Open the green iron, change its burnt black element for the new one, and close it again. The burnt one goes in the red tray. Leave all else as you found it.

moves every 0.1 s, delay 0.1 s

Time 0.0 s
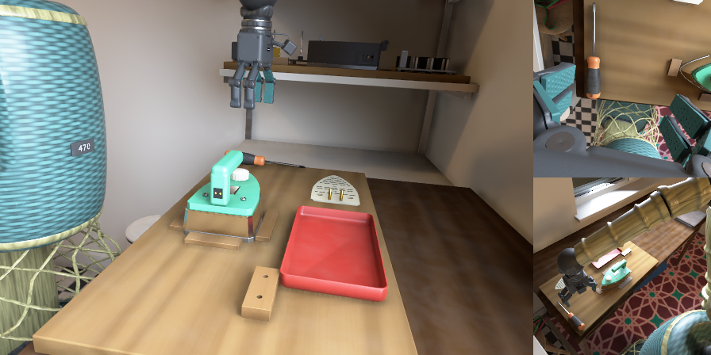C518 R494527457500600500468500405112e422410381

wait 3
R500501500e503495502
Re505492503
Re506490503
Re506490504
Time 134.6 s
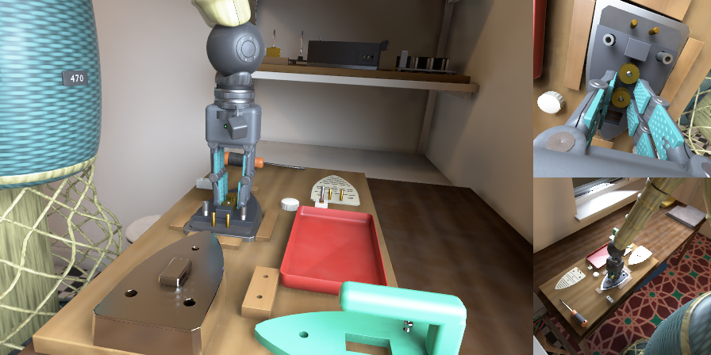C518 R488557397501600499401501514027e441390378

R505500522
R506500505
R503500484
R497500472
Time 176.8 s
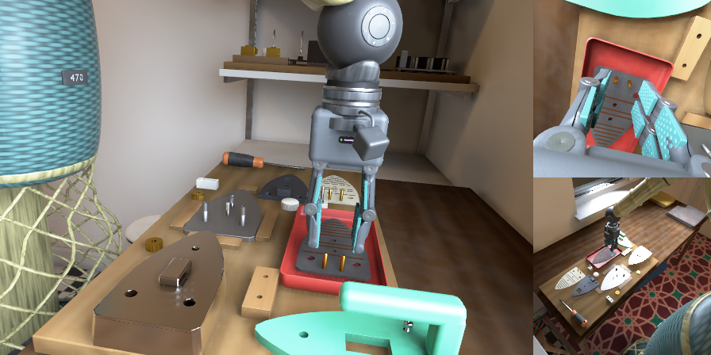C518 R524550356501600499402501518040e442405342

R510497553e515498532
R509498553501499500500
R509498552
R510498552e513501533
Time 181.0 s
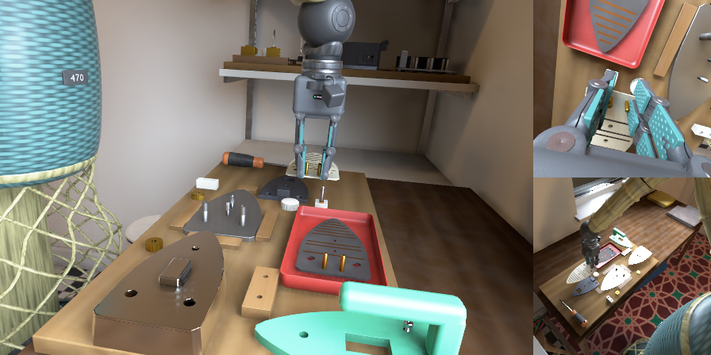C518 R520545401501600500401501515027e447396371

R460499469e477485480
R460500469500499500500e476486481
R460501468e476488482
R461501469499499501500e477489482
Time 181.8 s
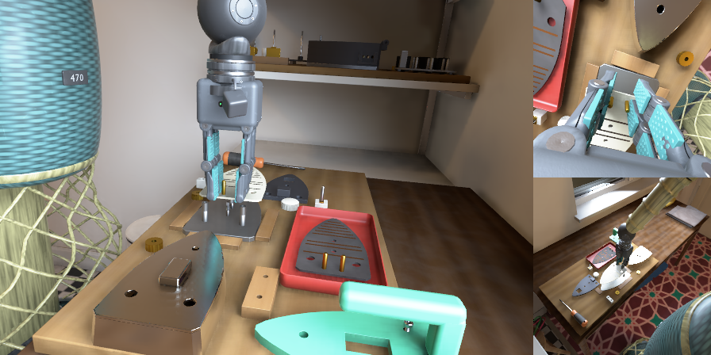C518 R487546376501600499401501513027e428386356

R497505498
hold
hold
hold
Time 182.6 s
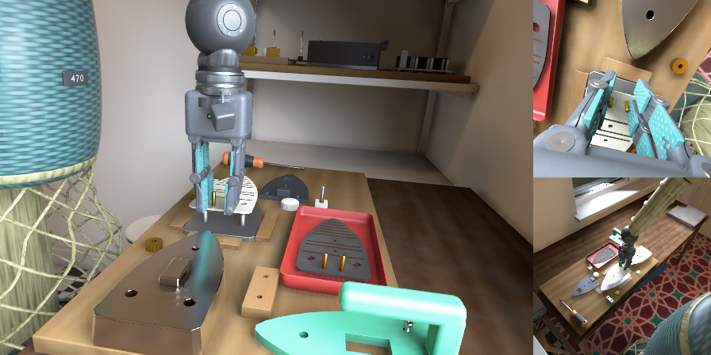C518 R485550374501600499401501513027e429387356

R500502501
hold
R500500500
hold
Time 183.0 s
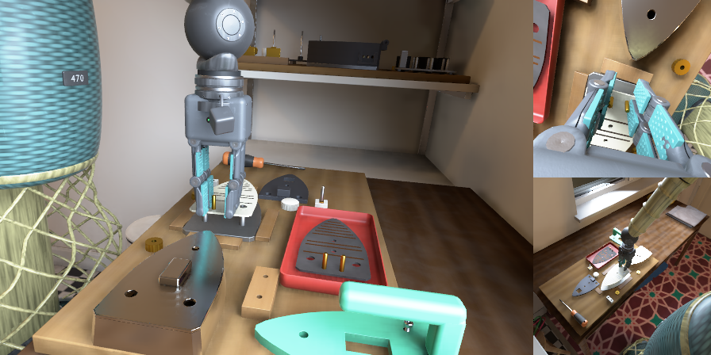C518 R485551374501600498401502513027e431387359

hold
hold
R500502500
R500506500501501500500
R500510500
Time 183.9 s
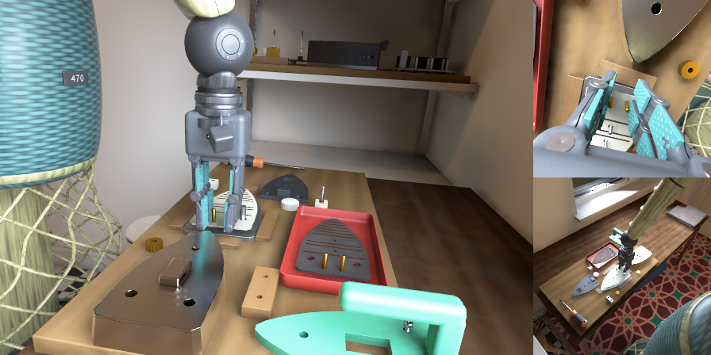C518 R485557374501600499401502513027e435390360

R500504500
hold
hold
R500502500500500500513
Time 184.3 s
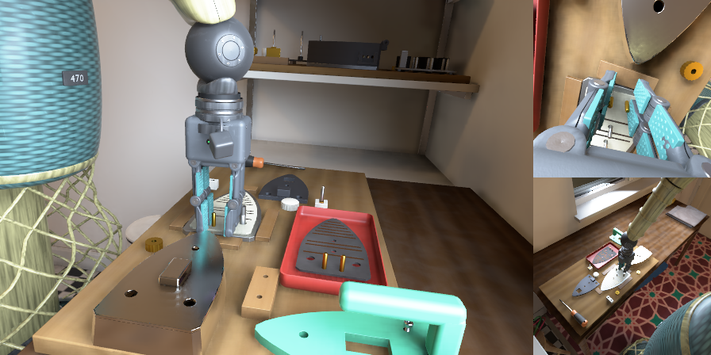C518 R485558374501600499401501513027e437391360

hold
hold
hold
R499492501e494496497
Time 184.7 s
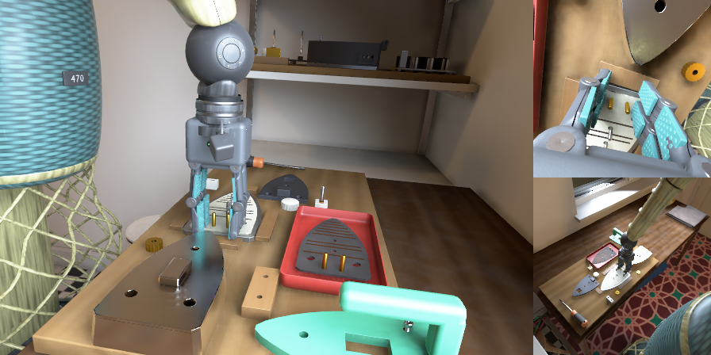C518 R485559374501600499401501513040e437391360

R499482501e485490493
R501472504e478485493
R505464510e474483496
R512470523500500500540e485488506
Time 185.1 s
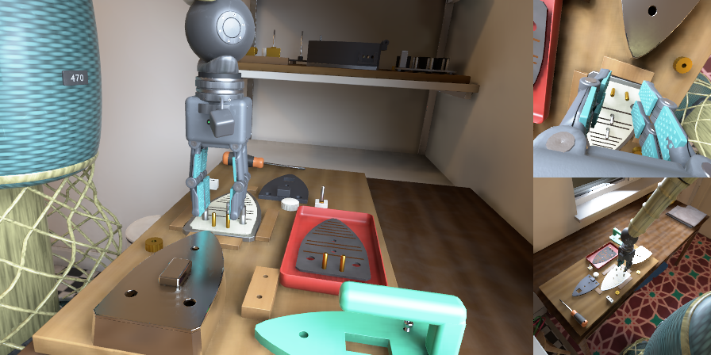C518 R485549375501600499401502513040e431387358

R518487539500501500540e507498520
R523501549500501501540e522506531
R525506551500500501540e526509534
R524506551500500500524e525511532
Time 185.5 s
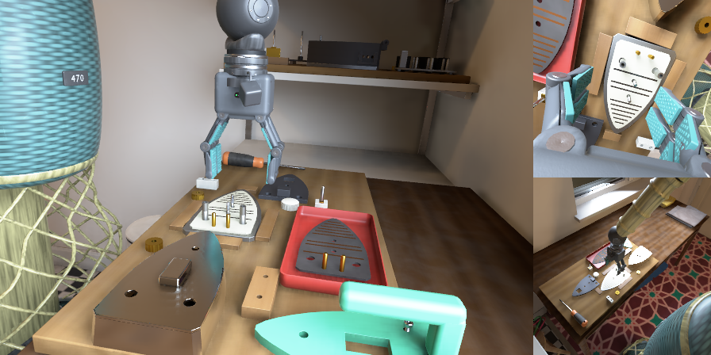C518 R494545392501600498401501514086e432385366

R524505551
R524506551501501500500
R524506550
R523506548e520514528
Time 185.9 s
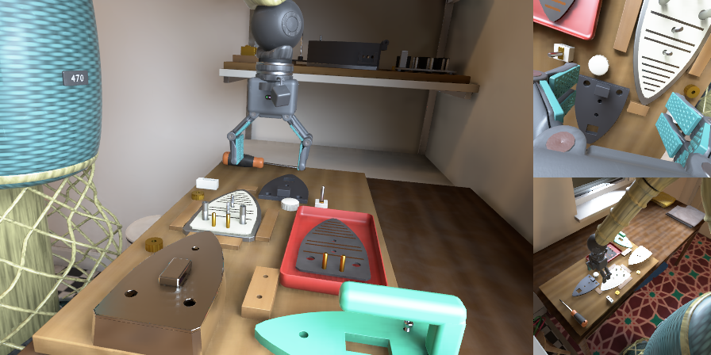C518 R505547415500600498401501515105e442390382

R520507544e518515524
R516510534
R511512522
R506509511501501499500
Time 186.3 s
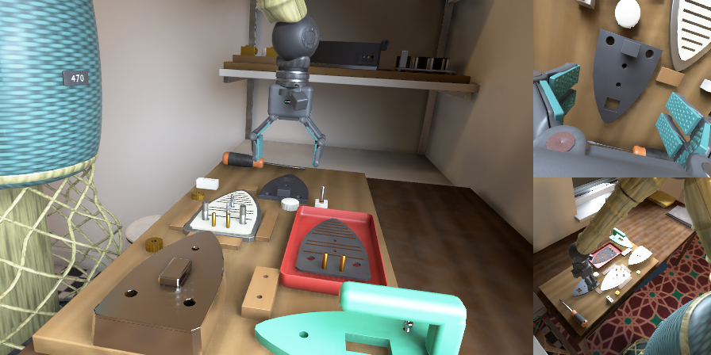C518 R513551432500600498401501515105e450396394

R501505504
hold
hold
hold
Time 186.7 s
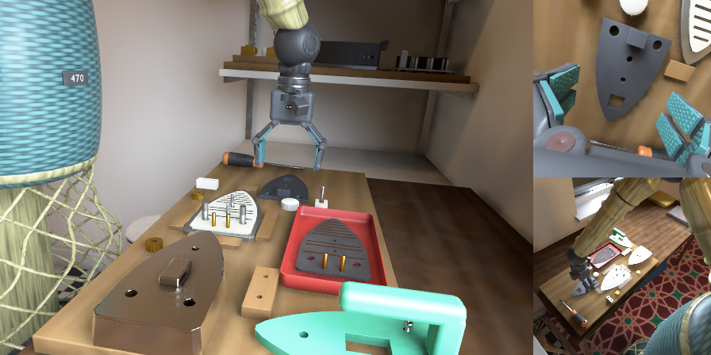C518 R514553433501600499401501516105e453398397

R501509499
R501519499
R501524500
R500523500e513515503
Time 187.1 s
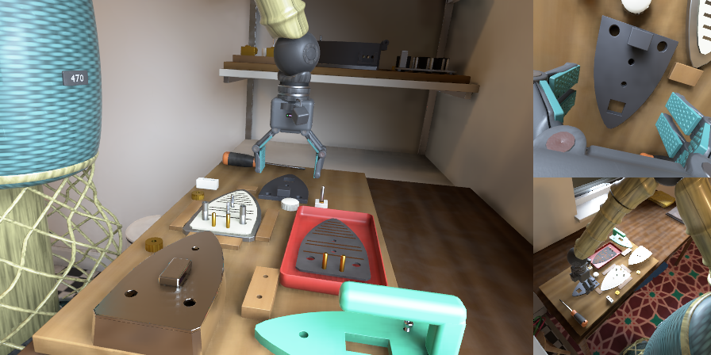C518 R514558433501600499401501516105e455401398

R499515500e509510500
R500507499e504505501
R500502500e501501502
Re500500501
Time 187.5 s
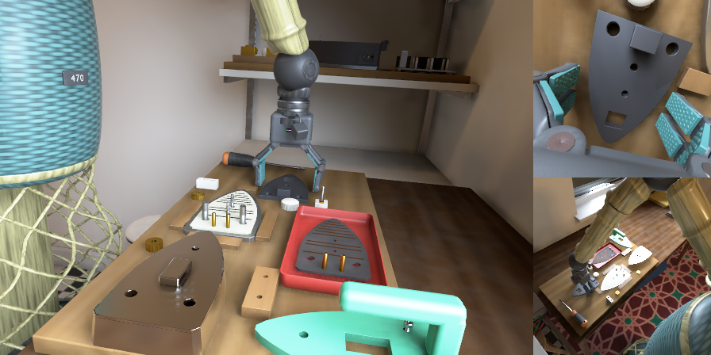C518 R514564433501600499401501516105e459405398

hold
R500499500500500500460
R500499500500500500460
R500500500500500500460
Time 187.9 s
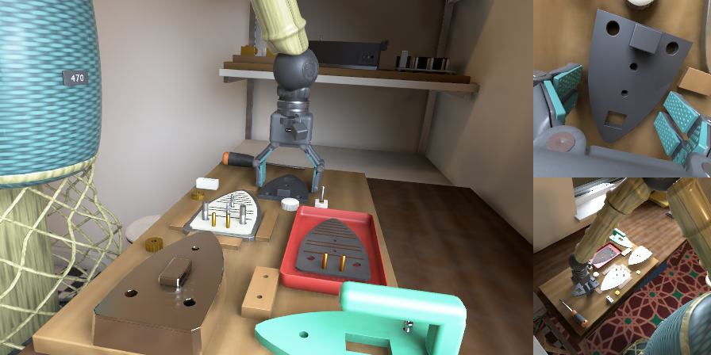C518 R514564433501600499401501516094e459405399

R500501500500500500490
R500499500500500500490
R500492499500499500490
R498484497
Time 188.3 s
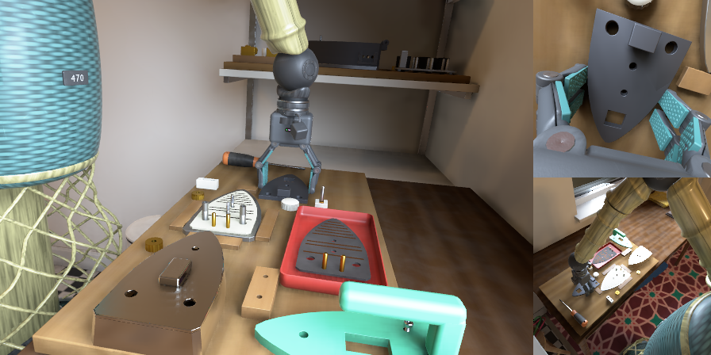C518 R514564433501600499401501516090e458405399

R489480486
R480479475
R474482465500499500500
R470487459e479481471
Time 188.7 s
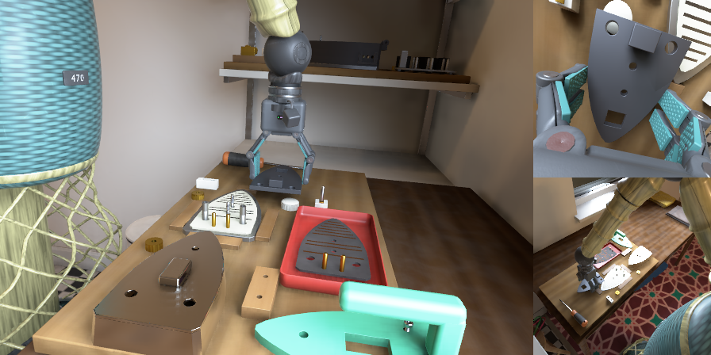C518 R508556426501600500401501515090e453398394

R468490457499499501500e479483470
R469490459499499501500e478484474
R471492464e481487478
R477494470499499500500e484490483
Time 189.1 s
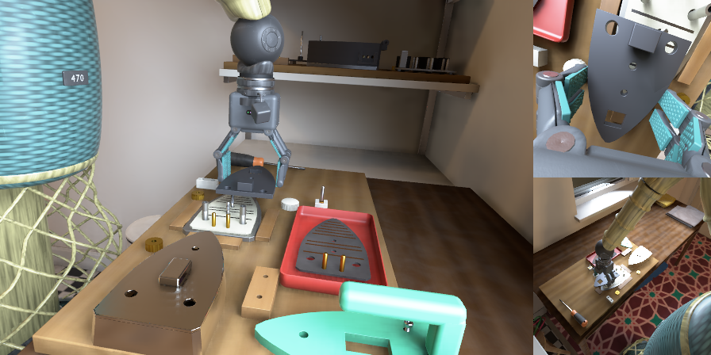C518 R494552407501600500401501513090e443390381

R485499480
R491501488
R496501496
R499499499
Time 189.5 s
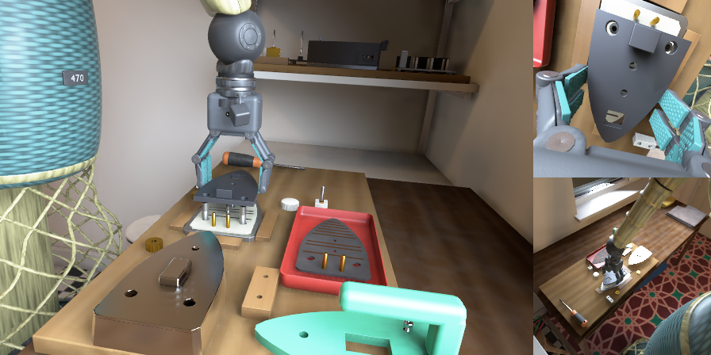C518 R488553400501600500401501513090e439388375

hold
hold
hold
R500499500499500499500
R501500500
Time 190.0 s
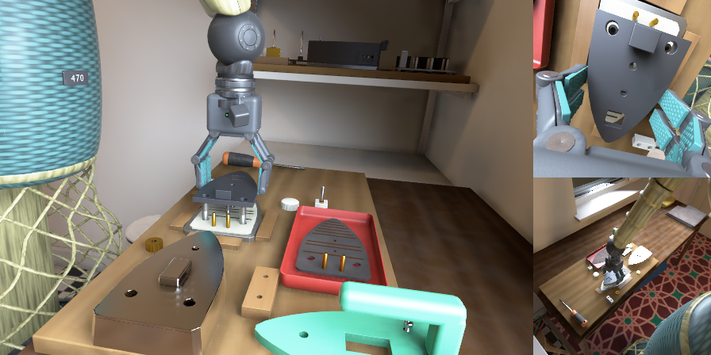C518 R488553399501600499401501513090e439388376

R500500500
R500502500
R500503500
R500501501
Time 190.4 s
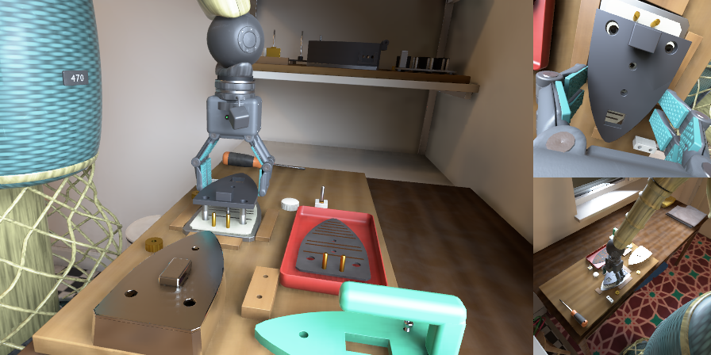C518 R488554399502600499401502513090e440388377

hold
hold
hold
R500503500501500499500
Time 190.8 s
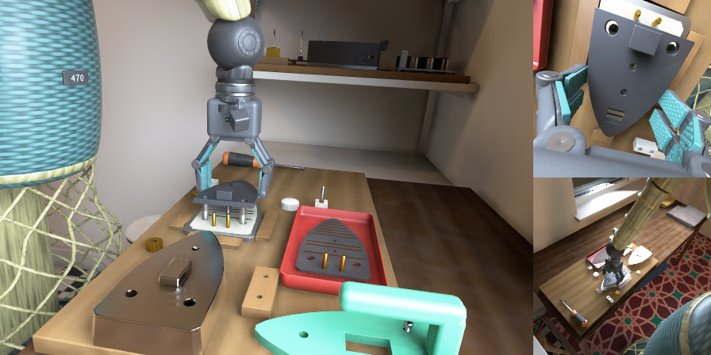C518 R489555399502600499401502513090e440389378

R500507499502500499500
R500512499
R500514498
R500510499
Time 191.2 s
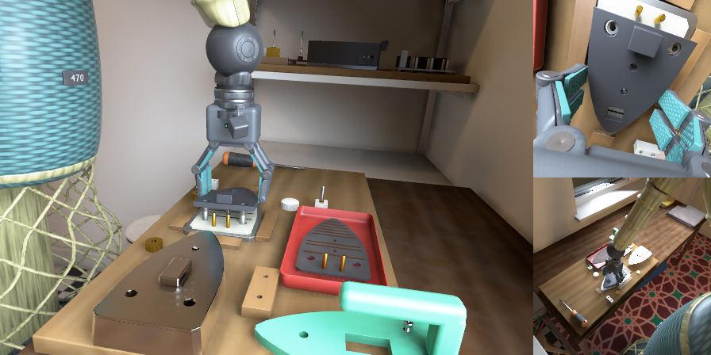C518 R489558399502600501401502513090e443391377

R500505499
hold
R500501499
hold
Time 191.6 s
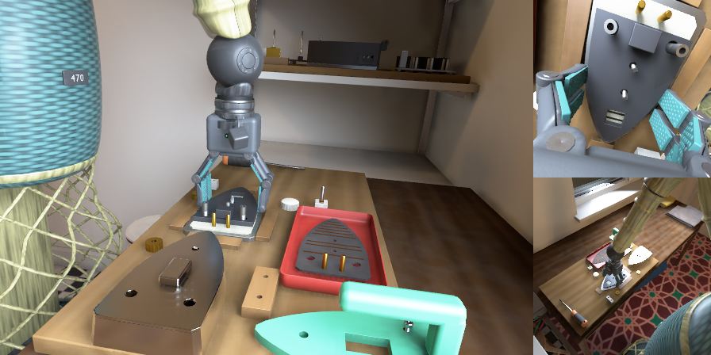C518 R489561399502600501401502513090e445393378

hold
R500503499500500499515
hold
hold
hold
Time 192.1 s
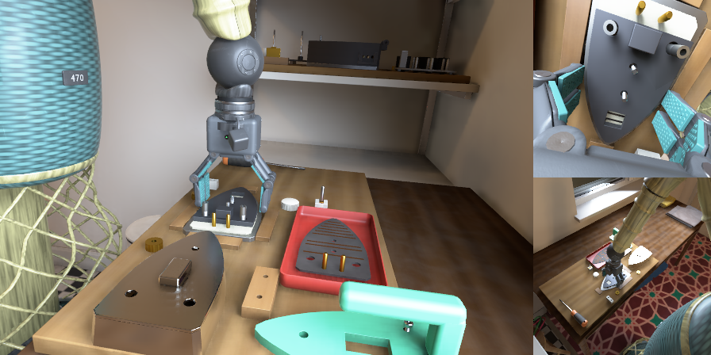C518 R489561399502600501401502513105e445393378

R499494501
R500484500
R496476495e479485486
R489471486e471481478
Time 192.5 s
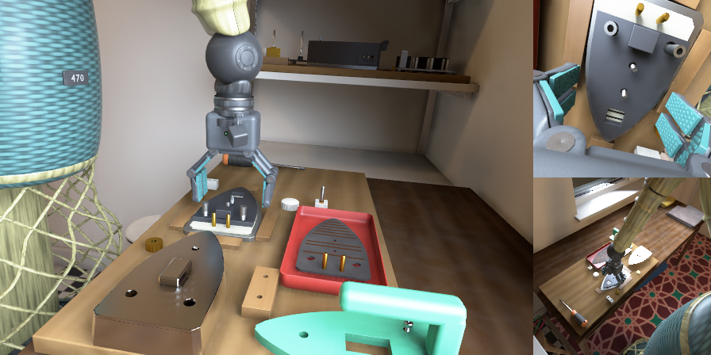C518 R489558399502600501401502513105e443391378

R481475475500501500460e469482475
R475486466499501501460e473486475
R471496461499501501460e478492477
R471500460499501501460e480493478
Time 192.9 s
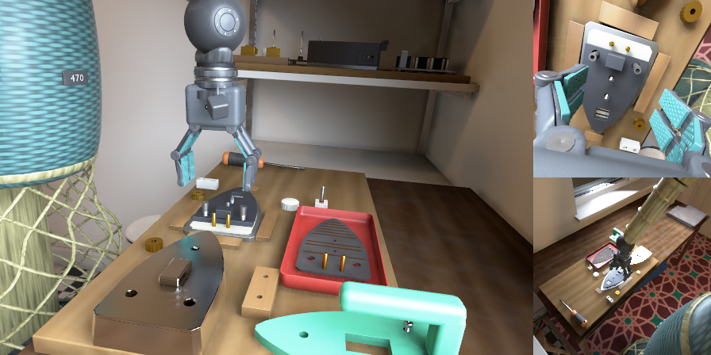C518 R481549389502600500401502514079e430383368

R471501462499501501475
R473504465499501501500
R480507473499501501500
R487510483
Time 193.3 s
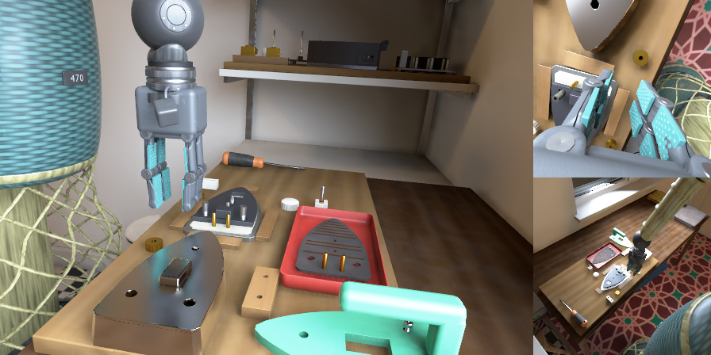C518 R468549373502600500401502515035e422381358

R494509492
R498504497
hold
hold
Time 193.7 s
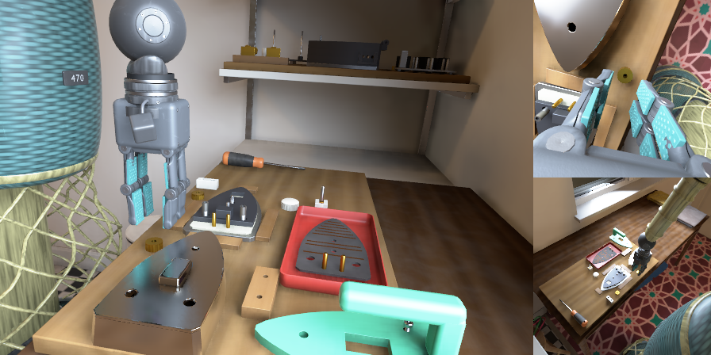C518 R465553368501600500401501516035e423382357

hold
R501508500
R501516500
R501519500
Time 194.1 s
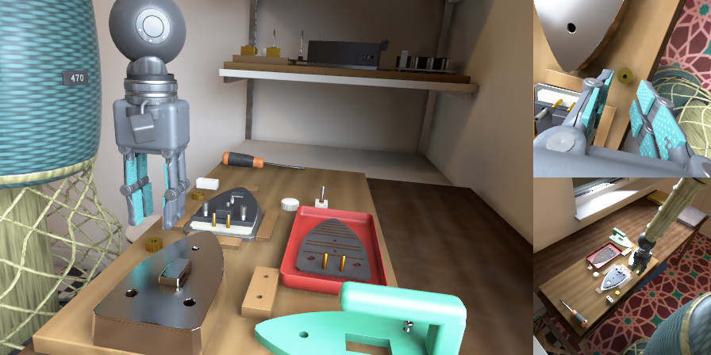C518 R465553368501600499401501516035e425383358

R501518500e520512507
R499512500e514508505
R499506500e507504503
Re502501502
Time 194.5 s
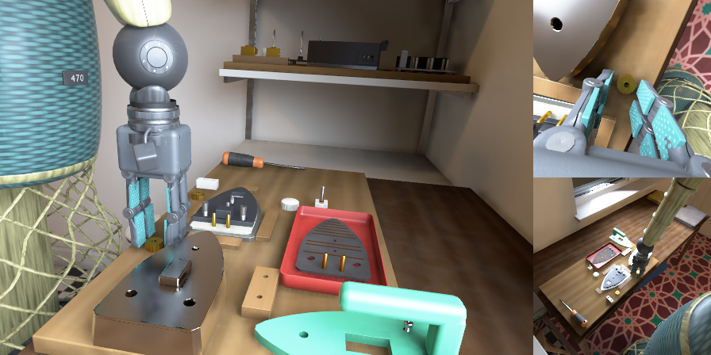C518 R465561367501600499401501515035e433387361

hold
R500500501500500500465
hold
hold
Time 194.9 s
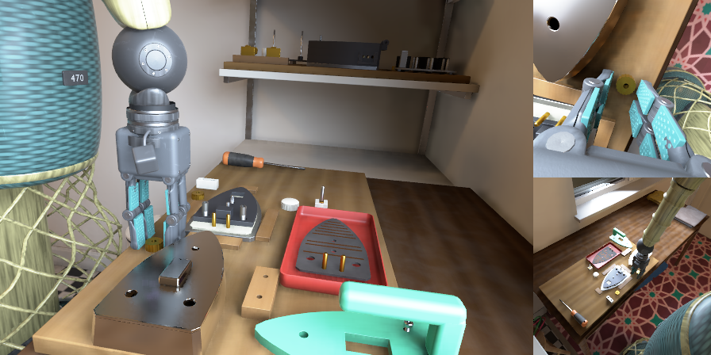C518 R465561368501600499401501515030e434388361

R500500500
R500496500
R500488500
R503479504e479488492
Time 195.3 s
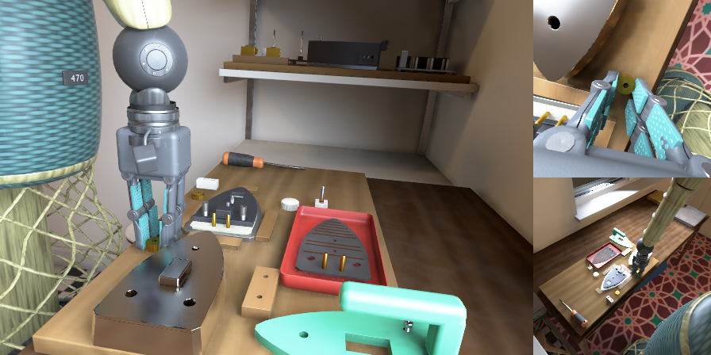C518 R465561368501600499401501515022e433387361

R508472510e475486492
R517474520e483489499
R526484530500499501500e500498508
R532494537500498501500e514504515
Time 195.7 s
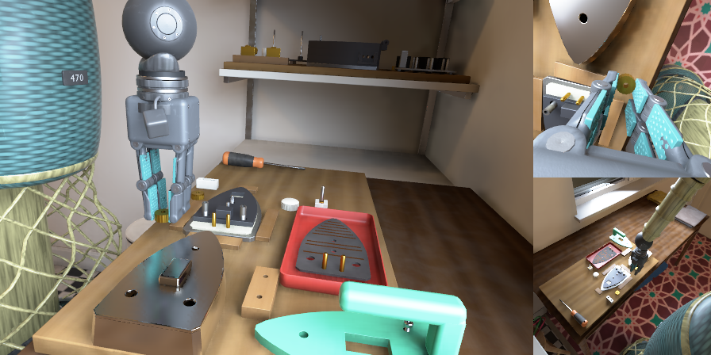C518 R469551372501600499401501516022e424382360

R534498539500498500500e519507517
R530501536e520509517
R525504530501499499500
R518507521501499499500
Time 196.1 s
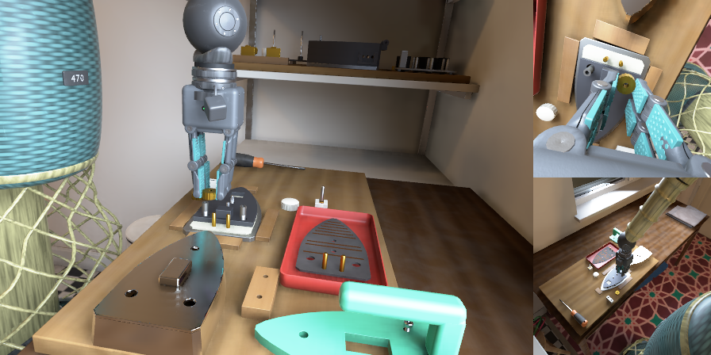C518 R483549388500600498401500513022e432385367

R509509510
R502508502
R500504500
hold
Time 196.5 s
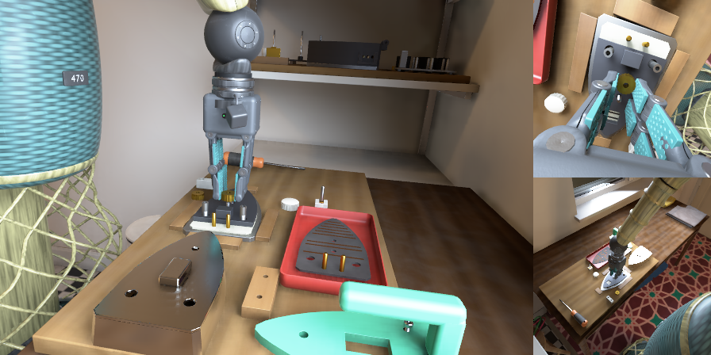C518 R488553393501600499401501513022e437388371

hold
R500500500
R500502500
R500505500
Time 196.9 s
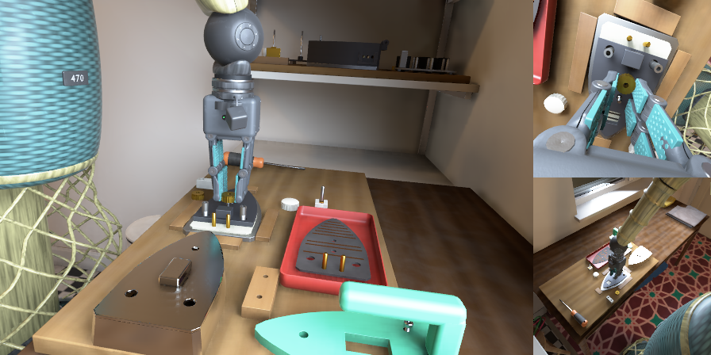C518 R488553394501600499401501512022e438388372

R500507500
R500507500
R500505500
hold
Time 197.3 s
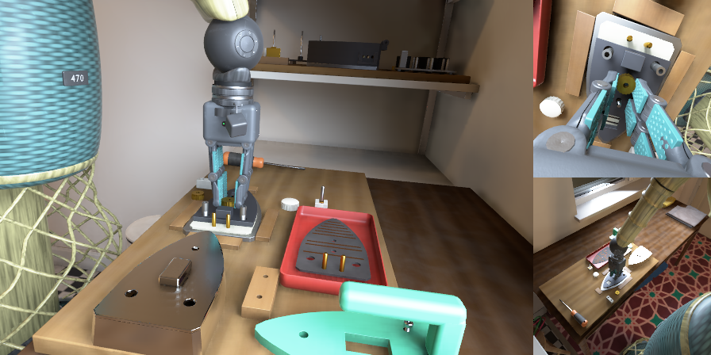C518 R488556393501600499401501513022e440389373

hold
R501501500500500500510
R501501500500500500505
hold
